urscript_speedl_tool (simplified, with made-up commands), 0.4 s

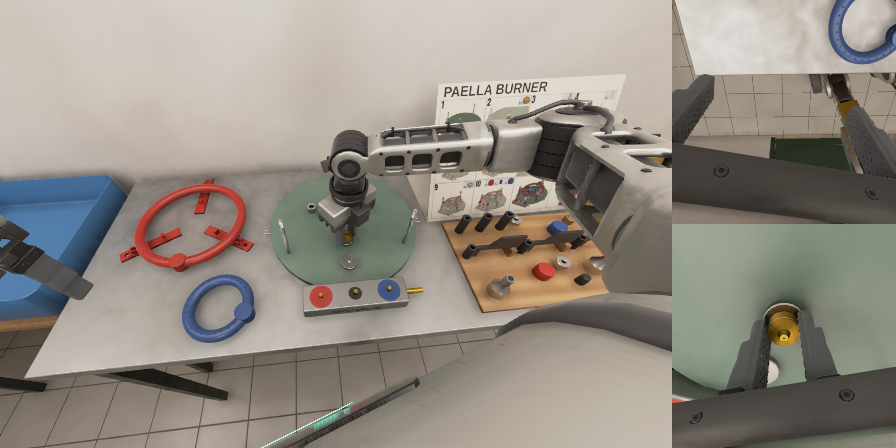R 23 453 333, 0 100 0, 75 0 66, 24. L -358 274 132, 0 100 0, 99 0 -14, 110. Base. Head -22 52. Camera 1339, 0 78 62, 100 0 0

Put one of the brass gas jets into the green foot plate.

right: speedl(in_tool([0.002, -0.002, 0.000, 0.01, 0.00, 2.05]), a=5)
right: rq_move(211)
left: speedl(in_tool([0.000, 0.000, 0.000, 0.00, 0.00, 0.00]), a=5)
left: rq_move(0)
set_base([0.000, 0.000, 0.000])
set_head([0.00, 0.00])
